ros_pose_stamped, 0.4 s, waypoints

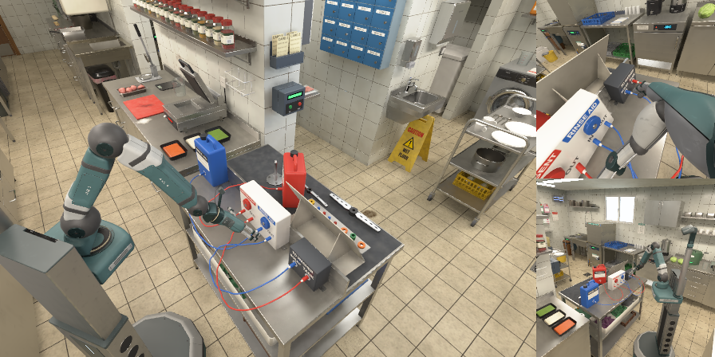R 378 -445 246, 73 -7 -68, -36 -89 -29, 96, tips 15 -36 106, 21 130 107, 4 130 108. Base. Camera -340 -802 1138, 72 26 -64, 34 -94 1
pose: {position: {x: 0.3782, y: -0.4451, z: 0.2457}, orientation: {x: -0.888, y: 0.228, z: -0.395, w: 0.060}}
gripper: {position: 0.0960}
thumb: {thumb_x: 0.0150, thumb_y: -0.0362, thumb_z: 0.1065}
index: {index_x: 0.0212, index_y: 0.1298, index_z: 0.1068}
middle: {middle_x: 0.0041, middle_y: 0.1302, middle_z: 0.1082}
base: {forward: 0.0000, left: 0.0000, turn_left: 0.000}

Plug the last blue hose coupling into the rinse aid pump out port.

pose: {position: {x: 0.4364, y: -0.4382, z: 0.2896}, orientation: {x: -0.937, y: 0.097, z: -0.333, w: 0.052}}
thumb: {thumb_x: 0.0149, thumb_y: -0.0363, thumb_z: 0.1063}
index: {index_x: 0.0213, index_y: 0.1295, index_z: 0.1073}
middle: {middle_x: 0.0042, middle_y: 0.1304, middle_z: 0.1081}
base: {forward: 0.0001, left: 0.0000, turn_left: 0.000}
